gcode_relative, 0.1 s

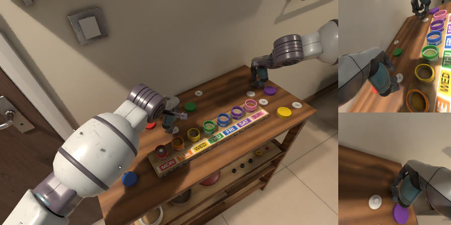R 730 -331 9, 0 -1 -100, 91 -42 0, 0, tips 24 44 133, 27 70 135, 8 54 89. L 695 114 34, 0 0 -100, -76 65 1, 7, tips 24 -39 133, 26 -78 136, 9 -54 93. Camera 246 283 609, 65 -23 -73, -45 -89 -11

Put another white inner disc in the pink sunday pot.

T1 G91 G1 X-1.5 Y2.7 Z4.4
T1 M100 (thumb) 0.1 1.0 0.1
T1 M100 (index) 0.0 -1.1 -1.0
T1 M100 (middle) 0.0 -0.3 -1.2
T2 G91 G1 X0.0 Y0.0 Z0.0 A0.0 B0.0 C0.0 S7.1
